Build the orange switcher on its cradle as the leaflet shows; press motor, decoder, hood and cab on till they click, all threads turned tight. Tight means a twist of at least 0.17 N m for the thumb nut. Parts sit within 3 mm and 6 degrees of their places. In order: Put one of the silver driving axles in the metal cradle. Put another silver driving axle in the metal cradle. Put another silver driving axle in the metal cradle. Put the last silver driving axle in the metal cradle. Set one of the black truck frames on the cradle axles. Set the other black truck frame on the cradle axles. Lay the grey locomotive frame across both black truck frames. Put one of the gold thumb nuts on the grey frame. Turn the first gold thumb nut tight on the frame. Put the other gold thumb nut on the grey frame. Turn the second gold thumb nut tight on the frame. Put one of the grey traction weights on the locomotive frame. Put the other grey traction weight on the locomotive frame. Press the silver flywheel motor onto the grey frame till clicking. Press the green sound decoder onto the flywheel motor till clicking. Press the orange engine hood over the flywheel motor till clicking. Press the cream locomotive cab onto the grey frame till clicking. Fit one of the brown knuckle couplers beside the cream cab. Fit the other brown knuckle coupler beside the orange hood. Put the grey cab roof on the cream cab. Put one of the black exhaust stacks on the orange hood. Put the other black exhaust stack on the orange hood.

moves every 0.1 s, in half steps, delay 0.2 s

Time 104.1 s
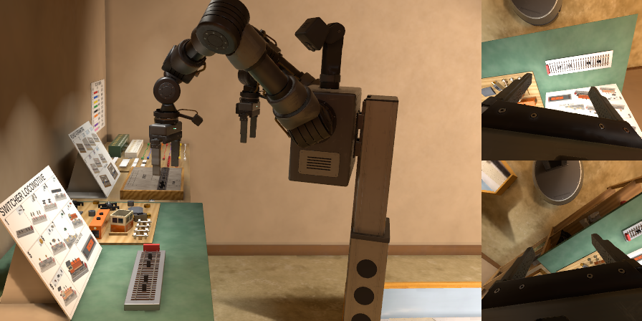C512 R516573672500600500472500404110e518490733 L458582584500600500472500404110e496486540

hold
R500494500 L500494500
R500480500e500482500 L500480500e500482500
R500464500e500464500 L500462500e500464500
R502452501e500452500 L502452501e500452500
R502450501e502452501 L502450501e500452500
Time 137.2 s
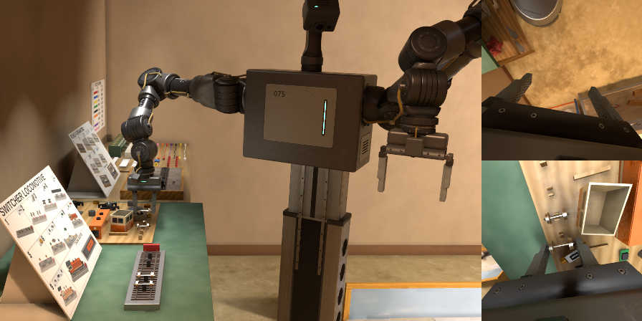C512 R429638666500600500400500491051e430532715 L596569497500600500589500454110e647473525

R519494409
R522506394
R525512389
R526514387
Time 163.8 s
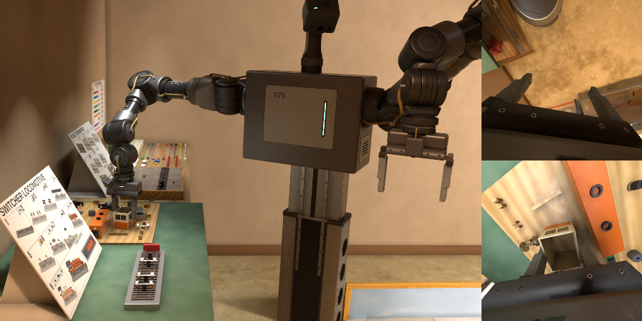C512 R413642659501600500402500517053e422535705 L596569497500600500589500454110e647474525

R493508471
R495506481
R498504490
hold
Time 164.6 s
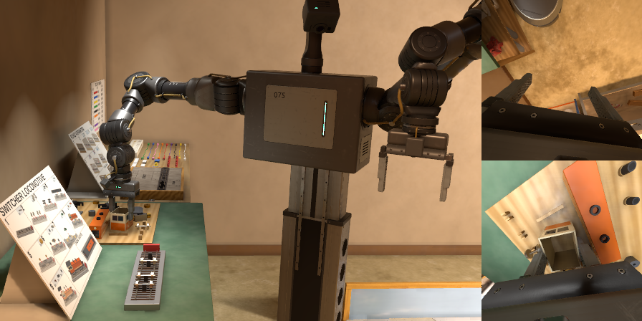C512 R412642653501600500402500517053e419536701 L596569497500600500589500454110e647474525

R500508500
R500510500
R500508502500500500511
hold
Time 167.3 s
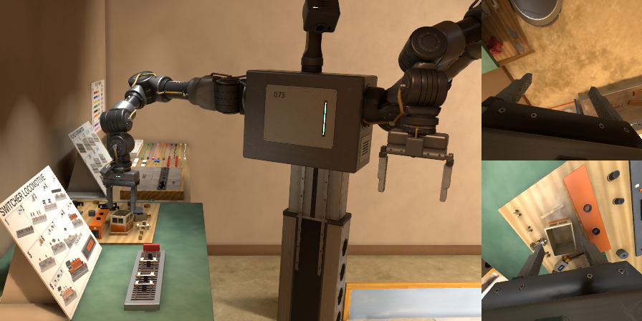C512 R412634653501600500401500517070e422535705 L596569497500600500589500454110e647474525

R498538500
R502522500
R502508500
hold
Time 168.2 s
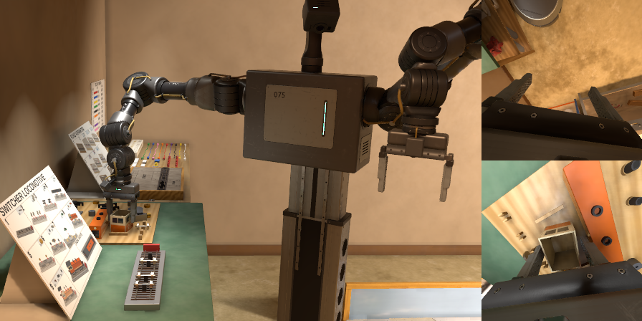C512 R412644653500600500402500517070e419536700 L596569497500600500589500454110e647474525

hold
hold
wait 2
R500486502
R501474506
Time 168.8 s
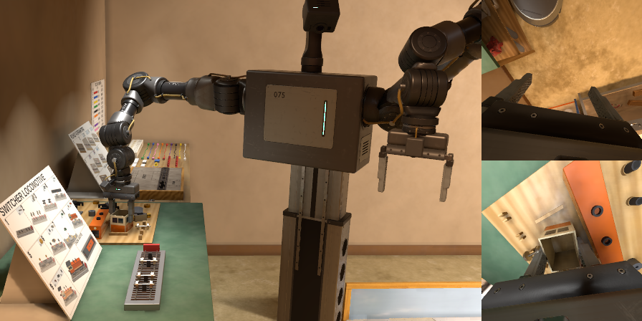C512 R412644653501600500402500517053e418536700 L596569497500600500589500454110e647474525

R505482519
R507498529
R507506529
R505506519
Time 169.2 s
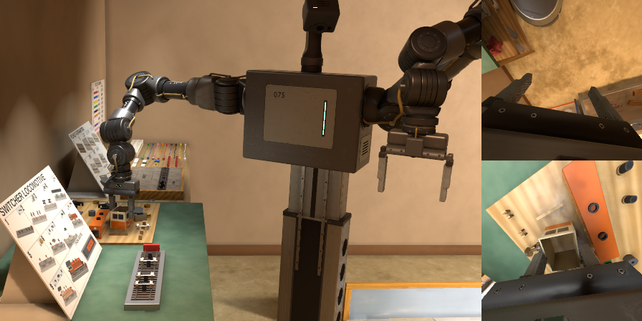C512 R412641655500600500402500517053e420535703 L596569497500600500589500454110e647474525

hold
hold
hold
R500504500
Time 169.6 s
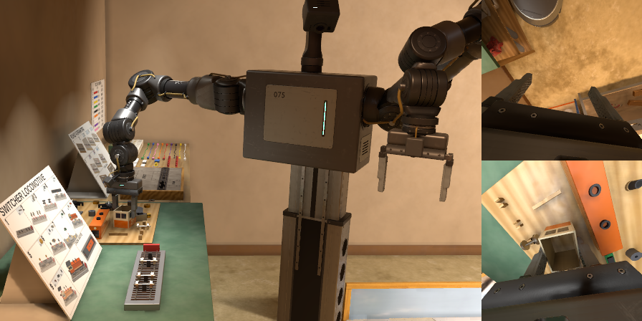C512 R413642659501600500402501517053e422534706 L596569497500600500589500454110e647474525

R500510500
R500510500
R500508500500500500511
hold
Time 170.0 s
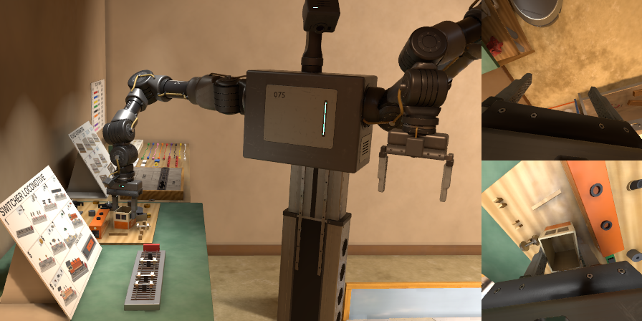C512 R413643659501600500401501517053e422535705 L596569497500600500589500454110e647474525

hold
hold
hold
hold
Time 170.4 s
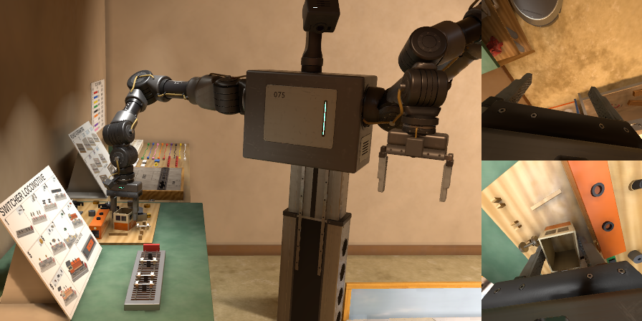C512 R413644659501600500401501517064e421535705 L596569497500600500589500454110e647474525

R500494500e506504509
R500486500500500500506
R500470500
R500456502
R502452501
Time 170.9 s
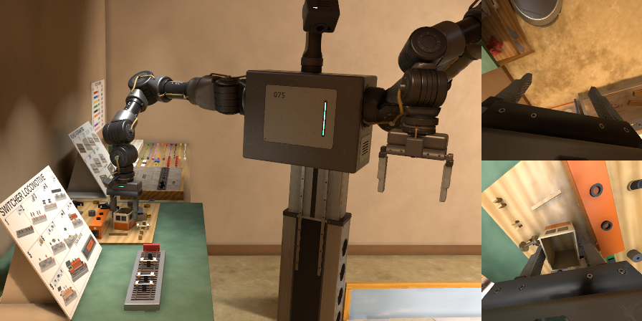C512 R413643659500600500402500517064e422535706 L596569497500600500589500454110e647474525

R502456500
R500470498
R498482500
hold
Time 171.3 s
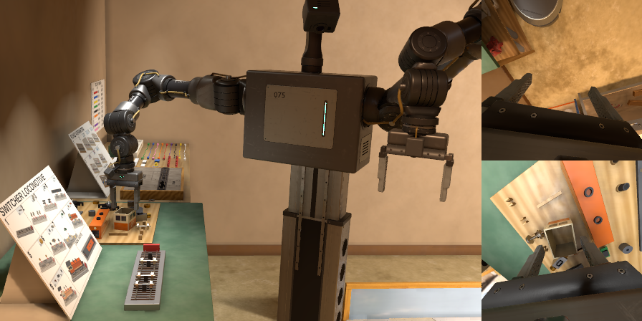C512 R413633659500600500402500517070e426533710 L596569497500600500589500454110e647474525

hold
R500502498
hold
R502502500
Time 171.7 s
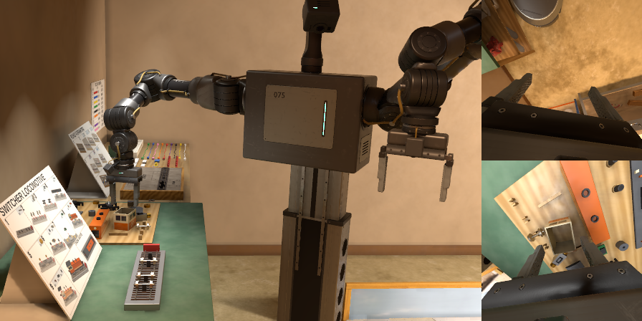C512 R413632659501600500402501517070e426533710 L596569497500600500589500454110e647474525

hold
hold
hold
R500518500
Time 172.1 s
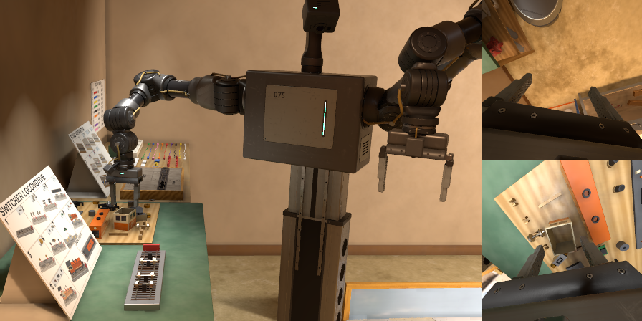C512 R413632659501600500401501517070e426533710 L596569497500600500589500454110e647474525

R500538500
R500552500
R500552502
R500538500
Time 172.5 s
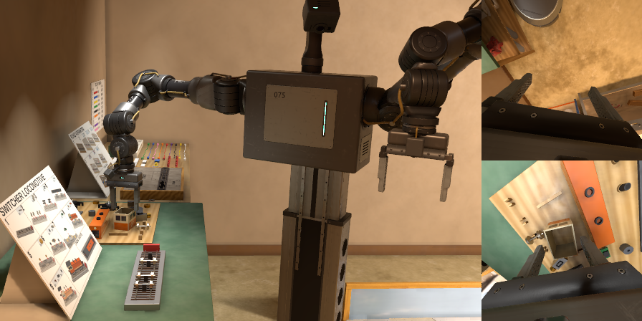C512 R413637659501600500401501517070e424534709 L596569497500600500589500454110e647474525

R500522500
hold
hold
hold
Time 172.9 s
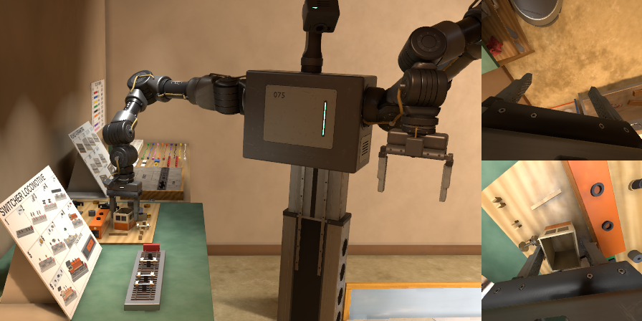C512 R413644659501600500401501517070e421535705 L596569497500600500589500454110e647474525

R500500500500500500472
hold
hold
hold
hold
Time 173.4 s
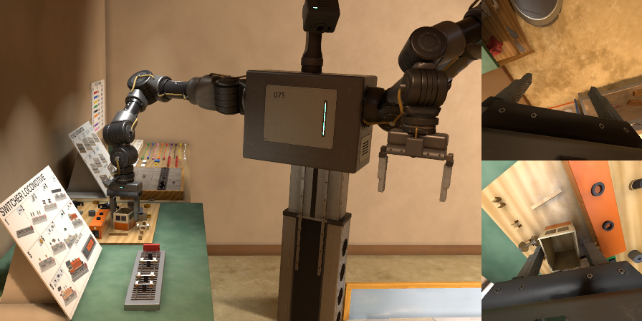C512 R413644659501600500401501517064e422535705 L596569497500600500589500454110e647474525

hold
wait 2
R500486498e509502512
R499474494
R496482483
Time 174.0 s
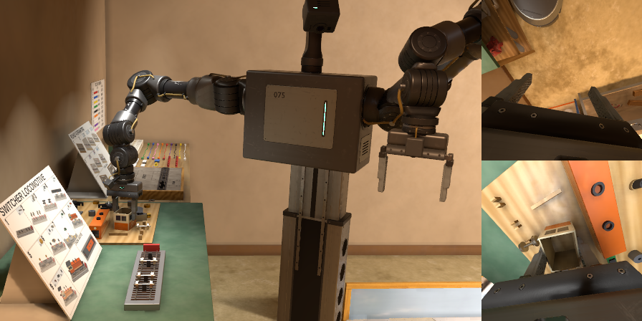C512 R413644659501600500401501517053e422535705 L596569497500600500589500454110e647474525

R495498472
R494506468
R495506479
R498504490
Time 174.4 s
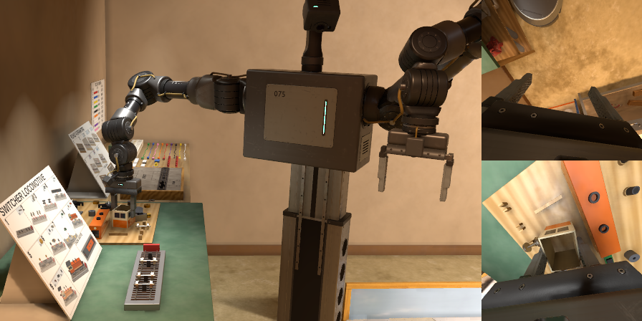C512 R412641655501600500401501517053e420536703 L597569497500600500589500454110e647474525

hold
hold
hold
hold
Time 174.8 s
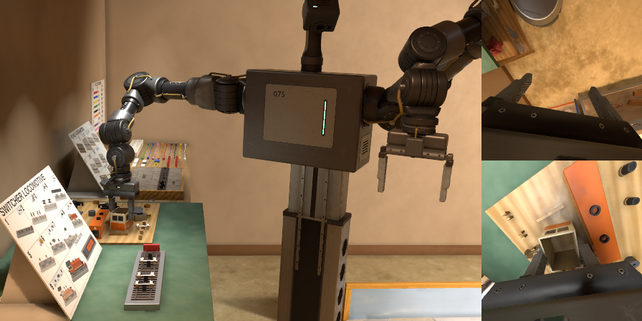C512 R412642653501600500401501517053e419536701 L596569497500600500589500454110e647474525

R500504500
R500508500
R500510500
R500510500500500500511
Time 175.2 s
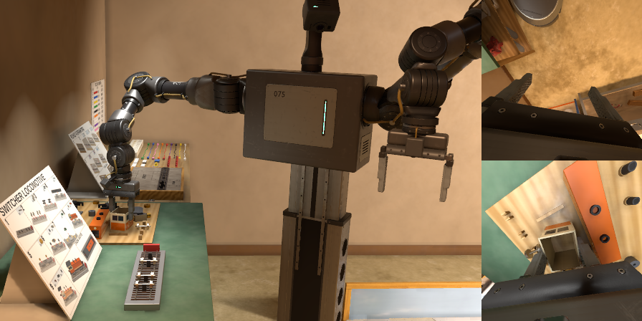C512 R412643653501600500401501517053e419536701 L596569497500600500589500454110e647474525

hold
hold
hold
hold
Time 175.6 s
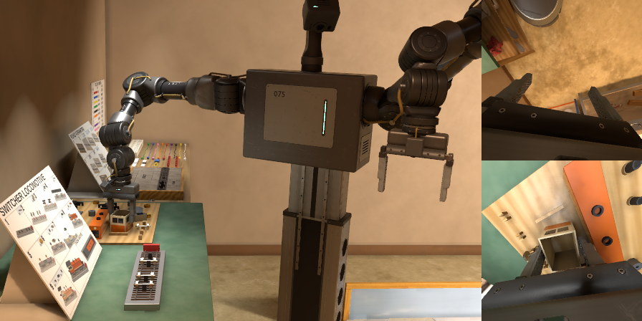C512 R412644653501600500402501517064e418536700 L596569497500600500589500454110e647474525

hold
R500492500
R500482500
R500464500
R502448501500498500492
R511440502500496500500
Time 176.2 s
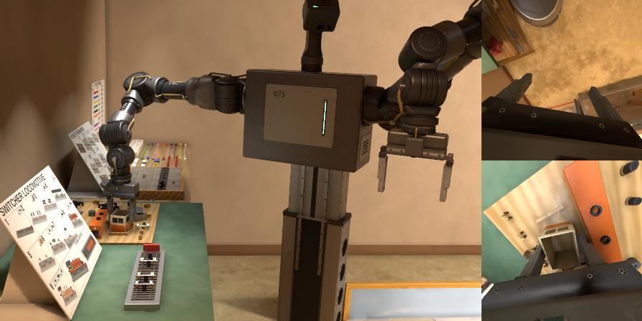C512 R412643653501600500401501517064e419536701 L596569497500600500589500454110e647474525

R521440501500492500500
R537456499500486500500e517500520
R553474497500478500500
R561494498500474500500
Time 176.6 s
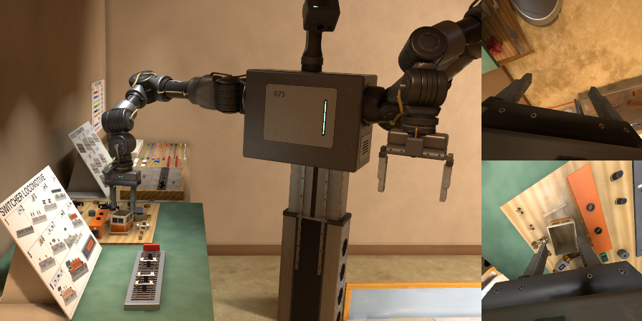C512 R414630653500600500401500513056e423534707 L596569497500600500589500454110e647474525

R559508498502476500500
R547514499502482500500
R534514498500486500500
R520512499
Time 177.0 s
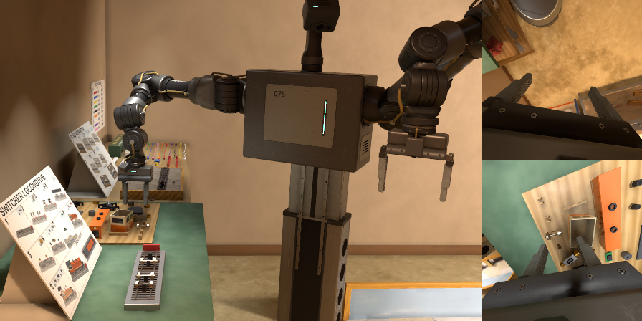C512 R425629653500600500400500498056e423534707 L596569497500600500589500454110e647474525

R511510502500496498500
R504506501
hold
R500502498
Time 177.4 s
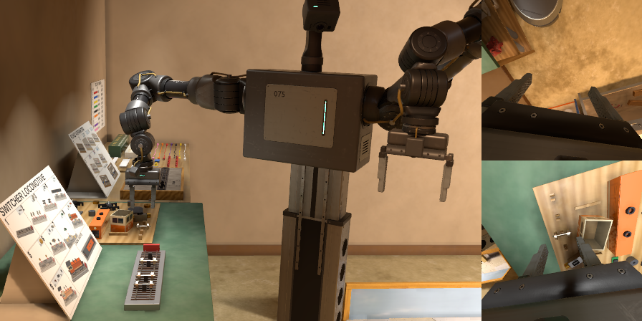C512 R430631653500600500400500492056e422534706 L596569497500600500589500454110e647474525

hold
R500500500
hold
hold
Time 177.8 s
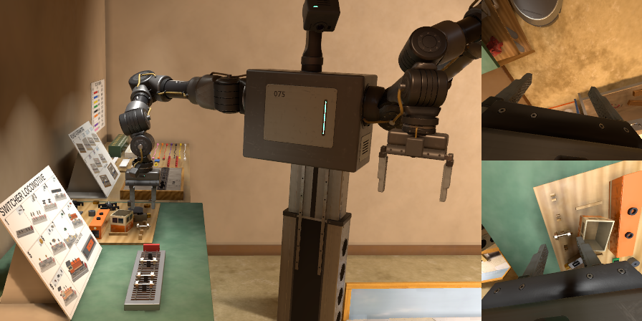C512 R430632653501600500400501492056e422535706 L596569497500600500589500454110e647474525

hold
R500518500
R500536500
R500556502
R500566502
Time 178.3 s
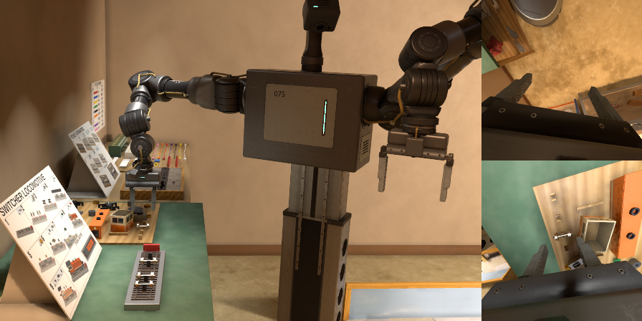C512 R430634653501600500400501492056e422535705 L596569497500600500589500454110e647474525

R500562502
R500550500
R500534500
R500520500
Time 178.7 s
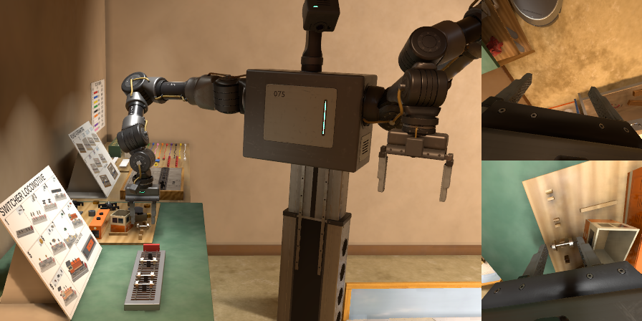C512 R430647653501600501400501492056e418536699 L596569497500600500589500454110e647474525

hold
hold
hold
R500500500500500500484
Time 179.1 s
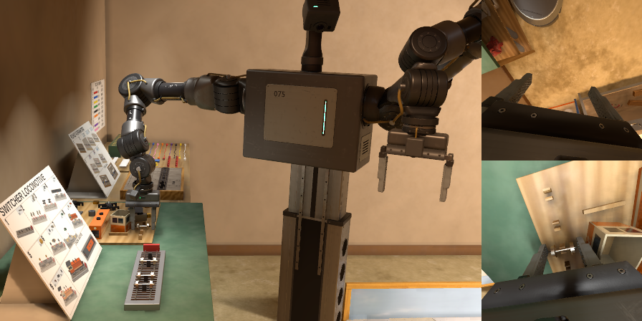C512 R430650653501600500400501492056e416538696 L596569497500600500589500454110e647474525

hold
hold
hold
hold
hold
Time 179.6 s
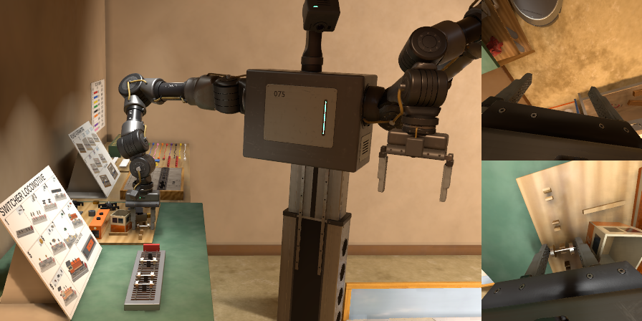C512 R430650653501600500400501492051e416538696 L596569497500600500589500454110e647474525

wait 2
R500490500
R501480498
R503466489
R508458473
R513460452
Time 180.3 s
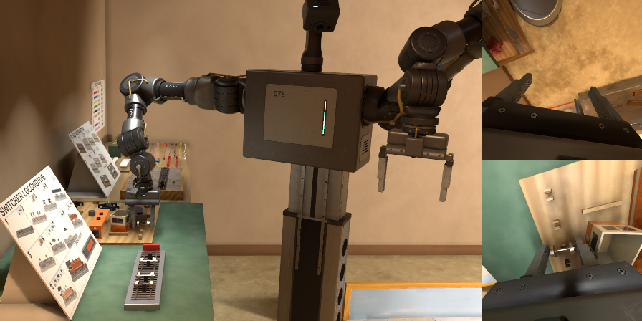C512 R430648653501600500400501492051e417537697 L596569497500600500589500454110e647474525

R518470428
R523482406500498500500
R528492394
R529498390
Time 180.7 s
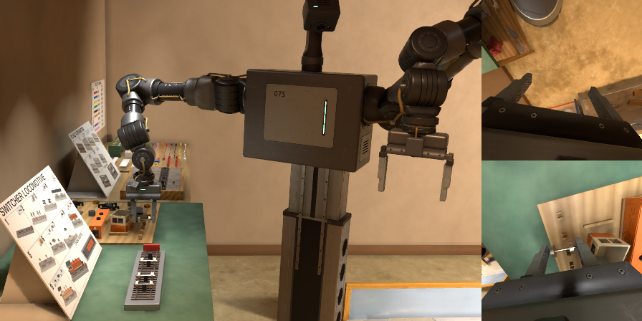C512 R433640639500600500400500491051e412539687 L596569497500600500589500454110e647474525

R529498390
R529498392e481510361
R531498392
R529496392
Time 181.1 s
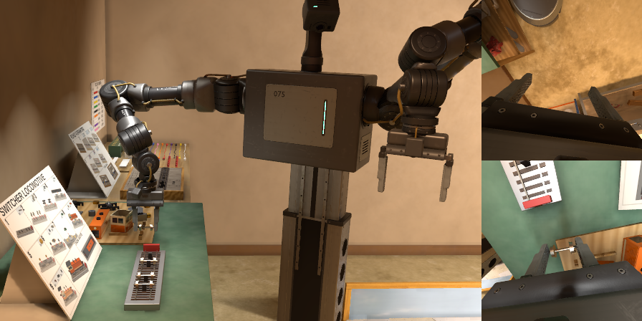C512 R438640619501600500400501491051e406542666 L596569497500600500589500454110e647474525

R528498394500498500500
R524502406
R521506419
R516510440
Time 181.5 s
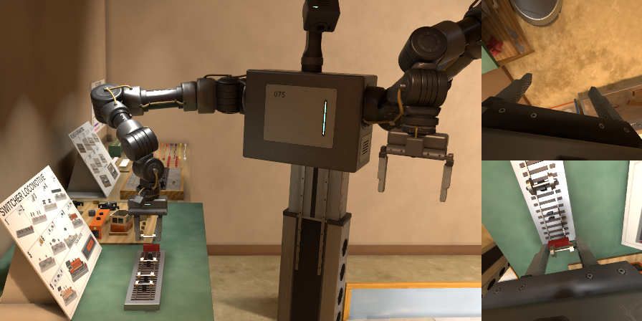C512 R444640598500600500400500490051e406543640 L596569497500600500589500454110e647474525

R511512462
R505512480
R502512491
R500508498
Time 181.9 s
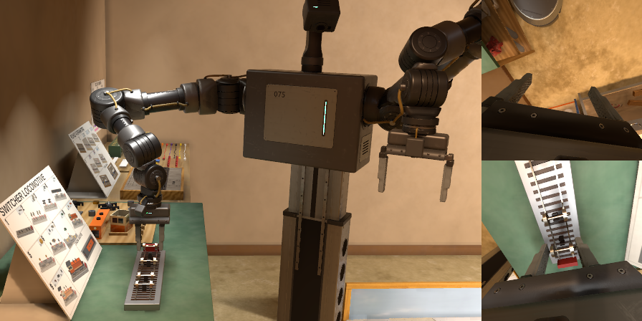C512 R447642587500600500400501490051e409545626 L596569497500600500589500454110e647474525

R500504500
R500502500
hold
hold
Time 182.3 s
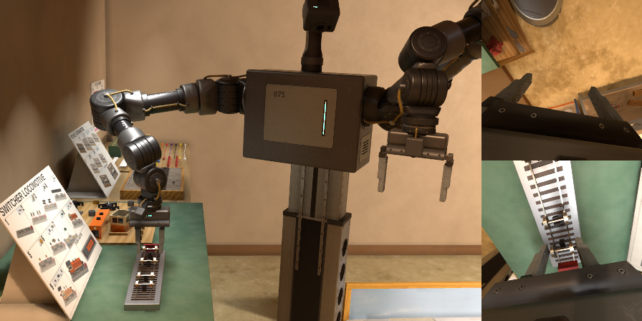C512 R447643586500600500400500490051e409547625 L596569497500600500589500454110e647474525

hold
R500502500
R500506500
R500510500
R500510500
R500510500
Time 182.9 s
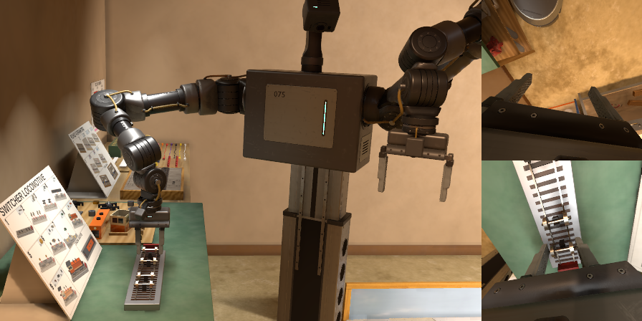C512 R447644586500600500400500490051e409547625 L596569497500600500589500454110e647474525

R500508500
R500506500
R500504500
R500504500
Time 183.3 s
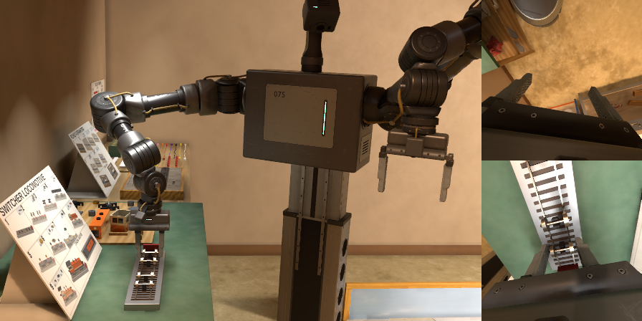C512 R447646586500600500400500490051e409548625 L596569497500600500589500454110e647474525

hold
hold
R500500500500500500511
hold
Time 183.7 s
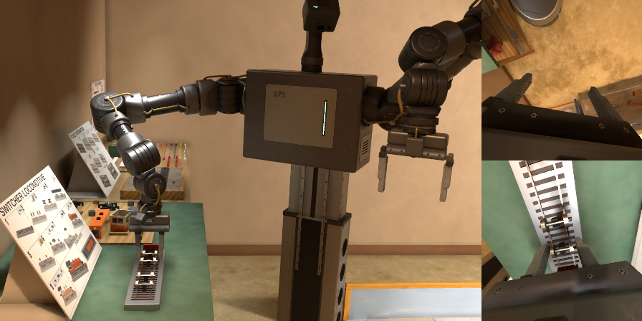C512 R447647586500600500400500490051e409549625 L596569497500600500589500454110e647474525

hold
hold
hold
hold
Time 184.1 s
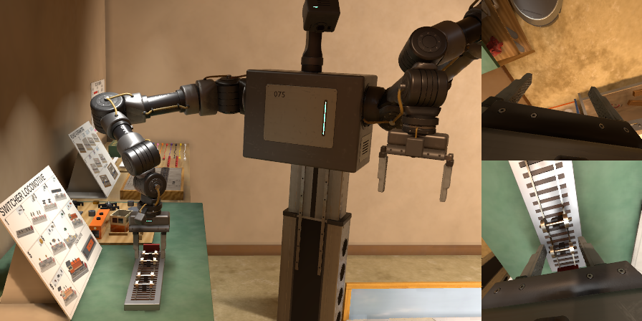C512 R447647586500600500400500490062e409549624 L596569497500600500589500454110e647474525

R500492500
R500480502500500500508
R499460504
R495446512500504500500
R486444528500510502500
R477452549500516502500e484462553
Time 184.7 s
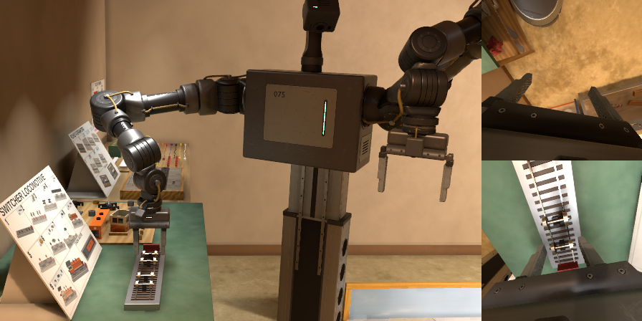C512 R447643586500600500400500490063e409547625 L596569497500600500589500454110e647474525

R464470571500522500500
R454486589501528498500
R450498601502532500500
R449500605500532500500
